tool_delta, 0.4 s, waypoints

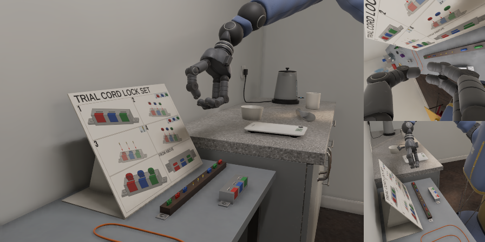R 52 103 852, -38 73 -56, 67 64 38, 12, tips 0 -20 159, 15 14 160, -15 14 160. Camera 334, 0 18 98, 100 -1 0

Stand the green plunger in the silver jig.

R482509526487517534497t500503498i500499499m500499499
